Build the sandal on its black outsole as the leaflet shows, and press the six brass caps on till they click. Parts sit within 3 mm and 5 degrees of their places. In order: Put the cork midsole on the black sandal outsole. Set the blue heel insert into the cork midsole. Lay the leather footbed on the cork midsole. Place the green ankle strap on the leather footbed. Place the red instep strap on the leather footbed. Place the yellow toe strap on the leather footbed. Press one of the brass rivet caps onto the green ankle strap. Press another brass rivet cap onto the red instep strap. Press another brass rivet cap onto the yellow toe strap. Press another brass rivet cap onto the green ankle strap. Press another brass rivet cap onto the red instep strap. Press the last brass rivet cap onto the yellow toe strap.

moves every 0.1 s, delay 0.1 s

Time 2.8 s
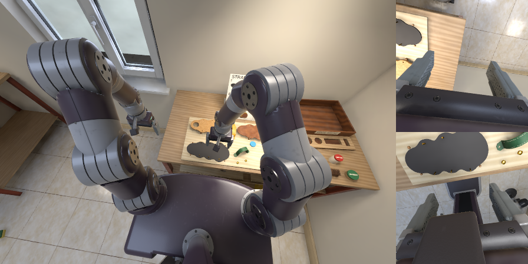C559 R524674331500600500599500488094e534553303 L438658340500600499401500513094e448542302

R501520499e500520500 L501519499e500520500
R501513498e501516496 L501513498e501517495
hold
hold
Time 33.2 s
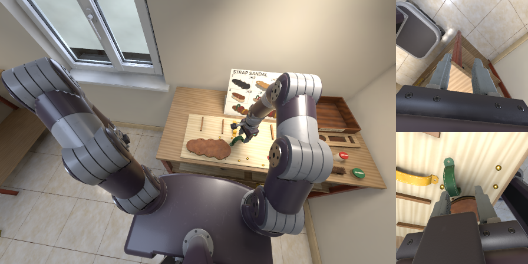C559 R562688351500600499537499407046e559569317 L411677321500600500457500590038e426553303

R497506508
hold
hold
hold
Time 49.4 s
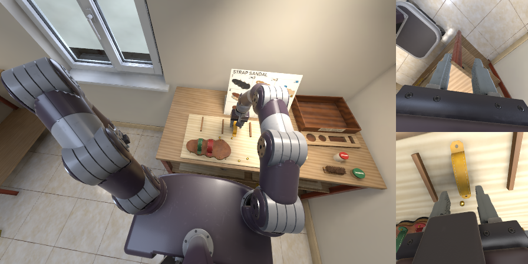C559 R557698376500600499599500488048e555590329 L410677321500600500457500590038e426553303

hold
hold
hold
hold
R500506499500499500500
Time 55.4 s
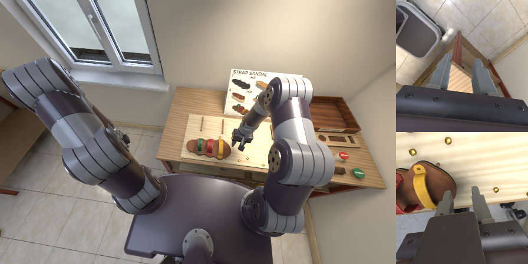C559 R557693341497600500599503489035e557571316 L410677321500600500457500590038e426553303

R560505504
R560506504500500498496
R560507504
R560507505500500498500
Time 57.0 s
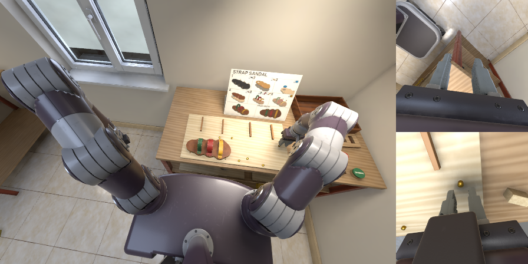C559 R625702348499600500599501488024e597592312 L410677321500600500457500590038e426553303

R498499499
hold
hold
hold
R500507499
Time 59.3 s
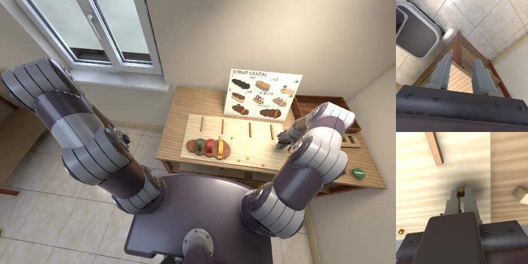C559 R619706344501600500599499488012e595591312 L410677321500600500457500590038e426553303

R444487480
R442490482
R440491484
R440492486
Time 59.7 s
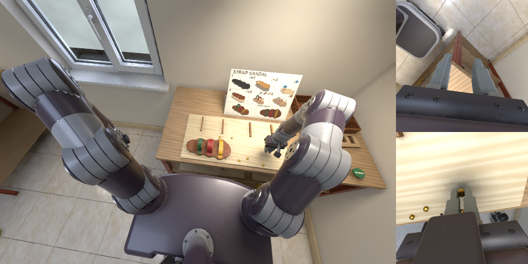C559 R596700336501600500599499488012e583579312 L410677321500600500457500590038e426553303

R440493487
R440493488
R440494489
R439495491
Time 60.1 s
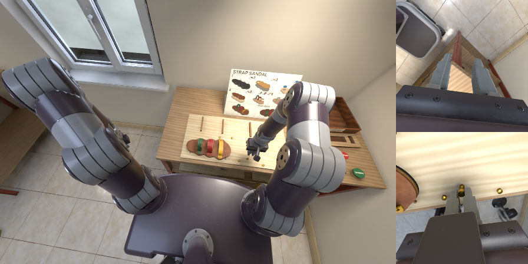C559 R569697330501600500599499488012e565572313 L410677321500600500457500590038e426553303

R439495493
R439496493
R439497495
R439498497
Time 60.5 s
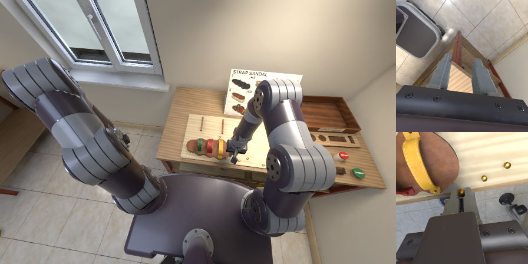C559 R543695326501600500599499488012e544570312 L411677321500600500457500590038e426553303

R439499498
R439501502
R442504505
R453510510
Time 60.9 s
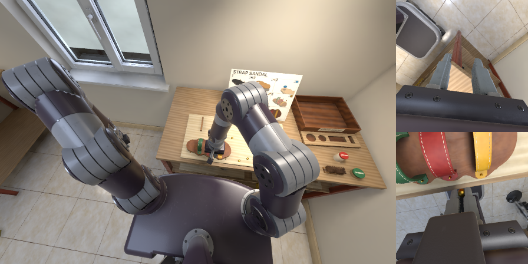C559 R516695326501600500599499488012e525571309 L411677321500600500457500590038e427553303

R467514515
R483514514
R495511510
R499506505
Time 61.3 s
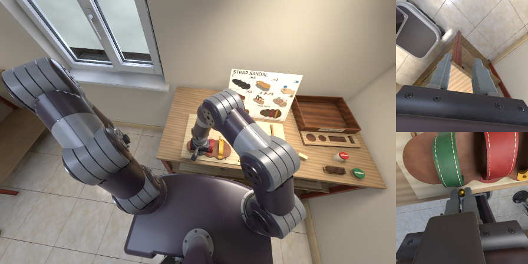C559 R501700331500600499599499488012e516579310 L411677321500600500457500590038e427553303

R500501501
hold
hold
hold
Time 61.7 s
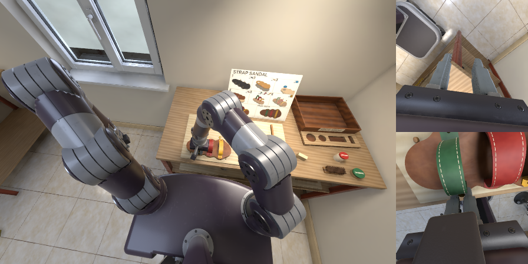C559 R500702333500600500599500488011e515580311 L411677321500600500457500590038e427553303

hold
R502499499
R502499499
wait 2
R501501499
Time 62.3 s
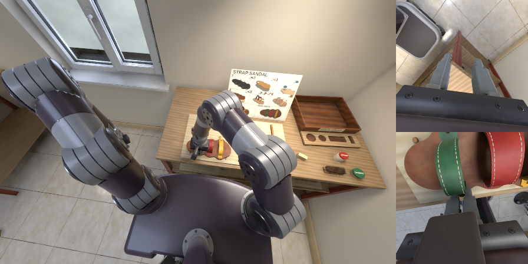C559 R501702333500600500599500488011e515580311 L411677321500600500457500590038e427553303

R501502499
R501502499
R501502499
R501503499
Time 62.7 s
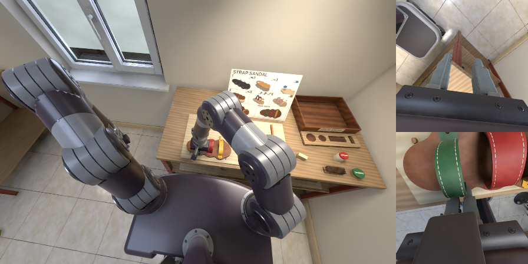C559 R501703333500600500599500488011e515581311 L411677321500600500457500590038e427553303

R501503499
R501502499
R501503499
hold
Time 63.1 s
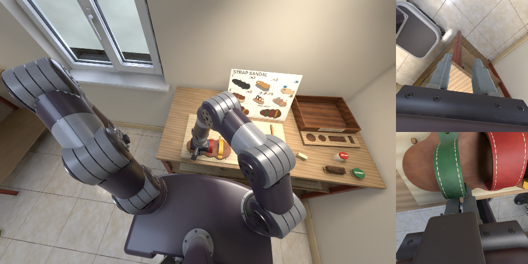C559 R501704333500600500599500488011e515582312 L411677322500600500457500590038e427553303

hold
hold
hold
R501502499
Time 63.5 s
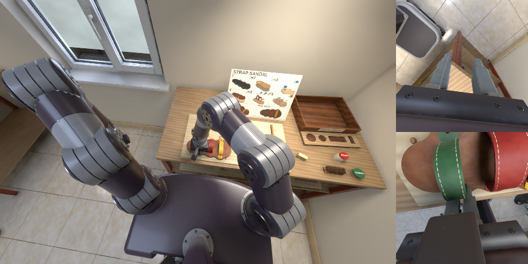C559 R501704333500600500599500488011e515582312 L411677321500600500457500590038e427553303

R501504499
R501506499
R501507499
hold
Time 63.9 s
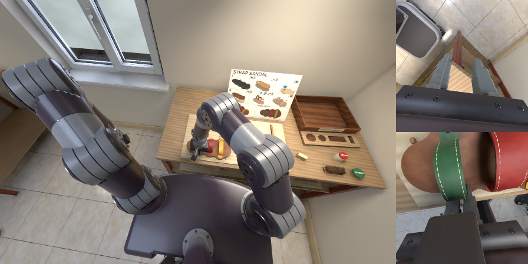C559 R500705333500600500599500488012e515583313 L411677322500600500457500590038e427553304

hold
R502503499
R502500499
R502498499
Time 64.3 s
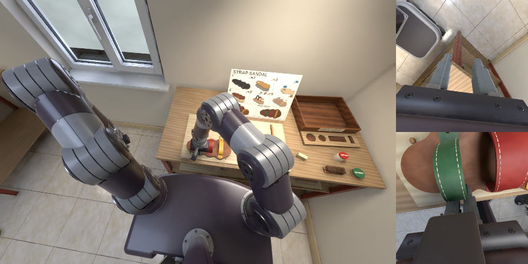C559 R500705333500600500599500488011e515583312 L411677321500600500457500590038e427553303

R502496499
R501495499
hold
hold
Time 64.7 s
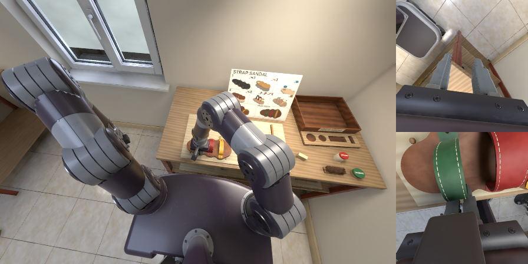C559 R501704332500600500599500488011e515582312 L411677321500600500457500590038e427553303

hold
R500501499
R501503499500500500513
R501502499
hold
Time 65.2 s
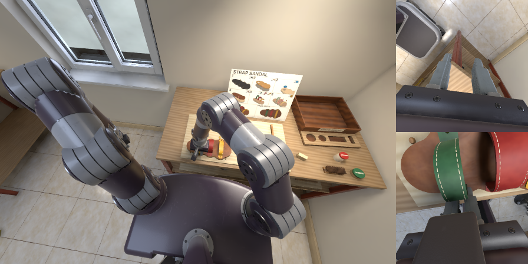C559 R501705333500600500599500488025e515583312 L411677321500600500457500590038e427553303

hold
hold
hold
R502491496
R505482492
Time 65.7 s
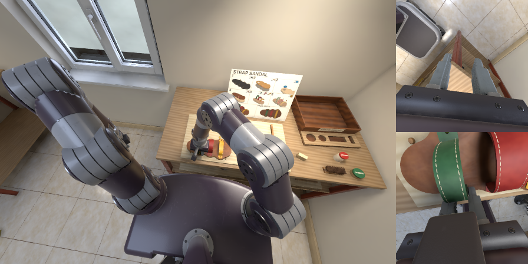C559 R501705332500600499599500488024e515583312 L411677321500600500457500590038e427553303

R517478486
R533478481
R547484483
R555491488
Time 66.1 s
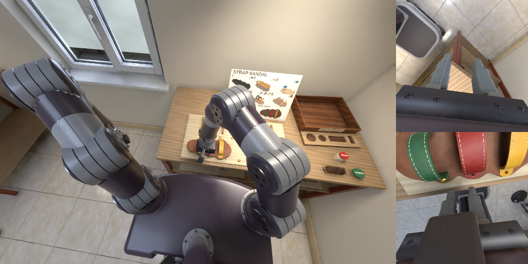C559 R511696327499600500599501488024e521573309 L411677321500600500457500590038e427553303

R559495493
R560498497
R560501499
R561503500e546502511 Le500500499
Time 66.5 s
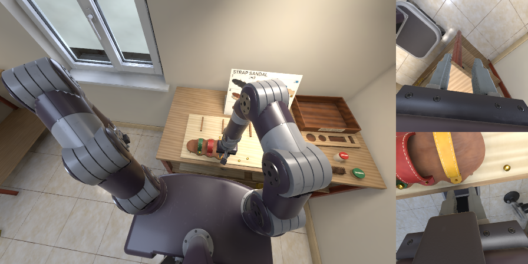C559 R536694325499600500599501488024e538569310 L411677321500600500457500590038e426553303

R560506500
R558509501
R550511501
R540512500
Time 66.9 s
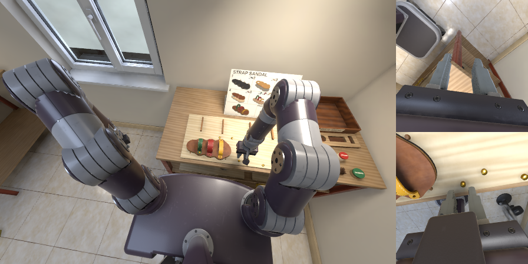C559 R561697326499600499599501488024e558571314 L411677321500600500457500590038e426554303

R527511499
R516508500
R507504500
hold
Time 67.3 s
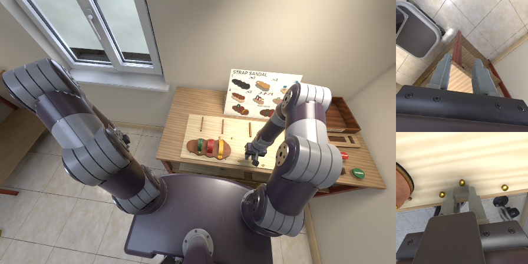C559 R571702326500600499599500488024e569576315 L410677321500600500457500590038e426554303

R501500499
hold
R501501499
R501507499e500507499 Le500500501
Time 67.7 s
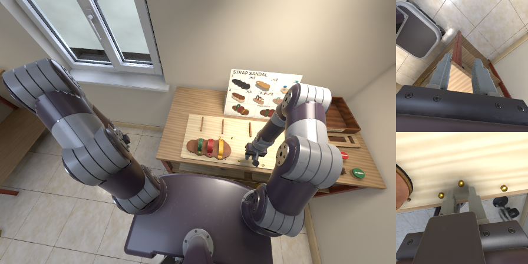C559 R572702326500600500599500488024e569576315 L410677321500600500457500590038e426554303

R501513499e500514499 Le500500502
R500515500e500516499 Le500500502
R500514499e500515499 Le500500502
R500511499e500511499 Le499500502
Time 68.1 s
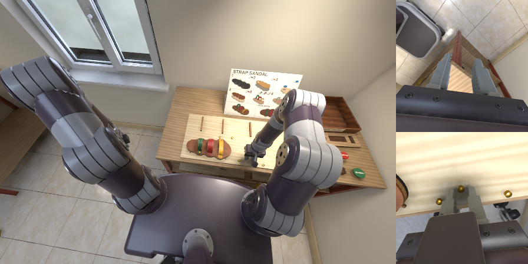C559 R572707326500600499599500488024e569581315 L410676321500600500457500590038e426553303

R500506499e501507500
R500502499e500503499 Le500500501
hold
hold
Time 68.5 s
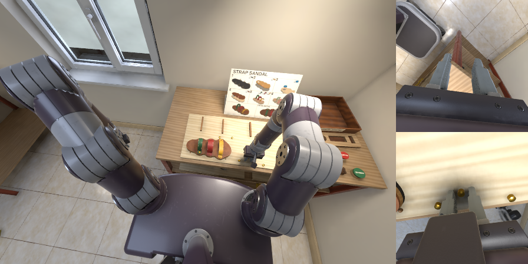C559 R572710326500600499599500488024e569584315 L411676321500600500457500590038e426553304

R501500499
R501500499500500500476
hold
R500499499
hold
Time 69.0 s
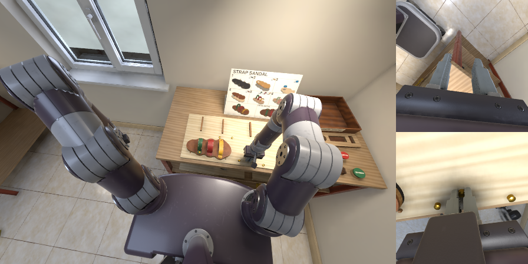C559 R572710326500600499599500488011e569585315 L410676321500600500457500590038e426553304

hold
hold
R493490499
R484481498
R470480495
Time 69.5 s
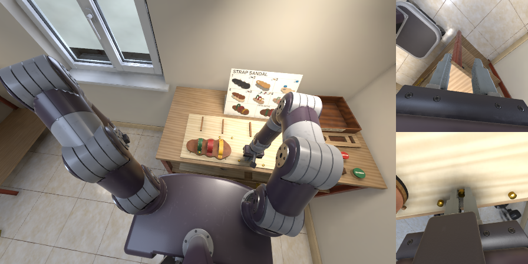C559 R570707326500600500599500488011e567583314 L410676321500600500457500590038e425553304

R457484493e464485491 Le500500501
R449487493e458488491
R447490493e457491493
R446493493e457494493
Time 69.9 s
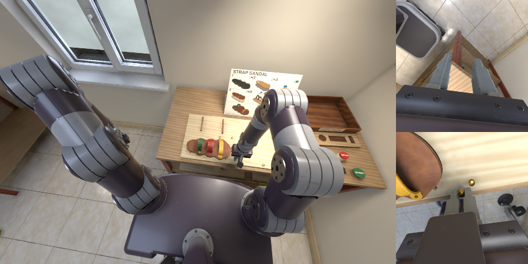C559 R551701324501600500599499488011e553576311 L410677322500600500457500590038e426553304

R446494494e458496491
R447495498500499501500
R448497503
R456501509
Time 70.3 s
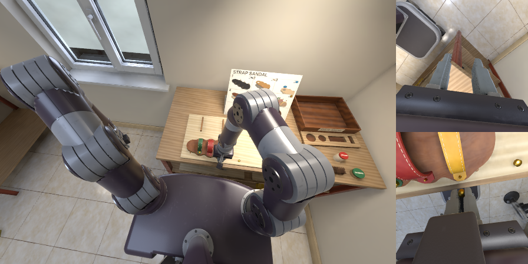C559 R527699322501600500599499489011e534574308 L411677321500600500457500590038e426553304

R468505516
R483507518
R495506516
R500503509
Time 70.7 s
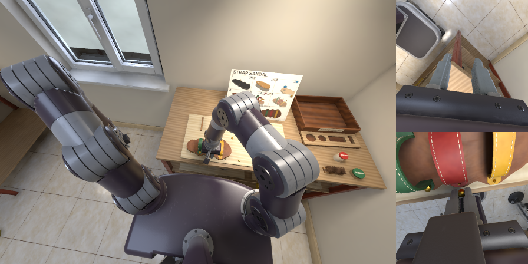C559 R515702328500600499599500489011e526578308 L411677321500600500457500590038e426553304

hold
hold
hold
R500501499
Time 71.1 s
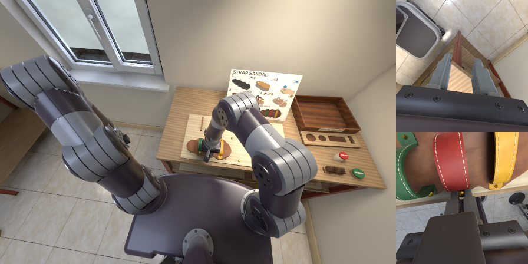C559 R515702330500600500599500489011e526579310 L411677321500600500457500590038e426553304

R500502499
R501502499
R501502498
R501503498
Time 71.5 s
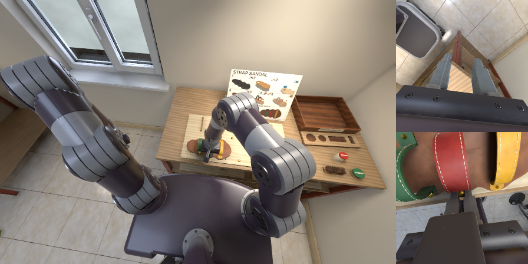C559 R515703330500600499599500489011e525580310 L411677321500600500457500590038e426553304

R501502499
R501502500
R500502499
hold
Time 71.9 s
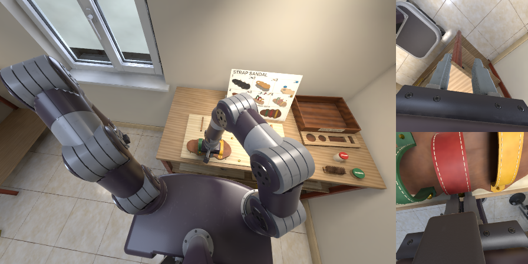C559 R515705330500600500599500489011e525581310 L411677321500600500457500590038e426553304

hold
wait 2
R501501499
R501503499
R501504498
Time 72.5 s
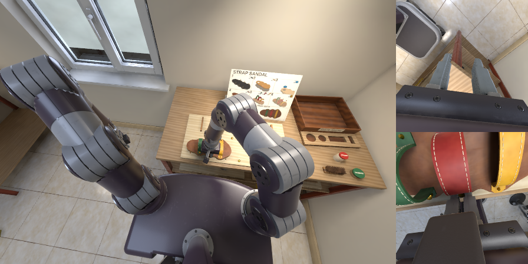C559 R515705330500600500599500489011e525582311 L411677321500600500457500590038e426553304

R501506498
hold
hold
R501503498
R501500498
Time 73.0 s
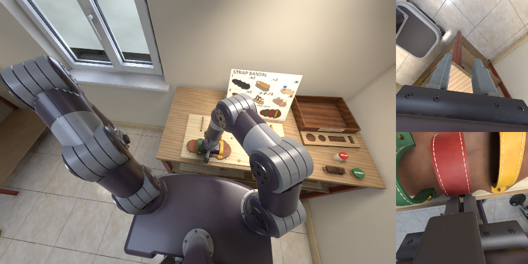C559 R515705330500600500599500489011e525582311 L411677322500600500457500590038e426553305

R501497498
R501495498
hold
hold
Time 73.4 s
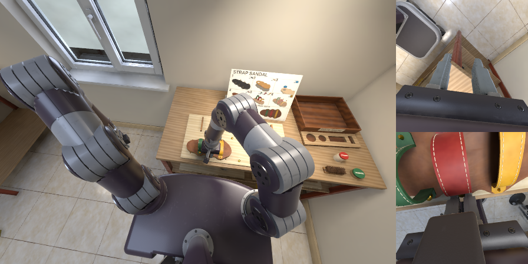C559 R515705329500600499599500489011e525581310 L411677321500600500457500590038e426553304

hold
R501499499
R501501499500500500513
hold
hold
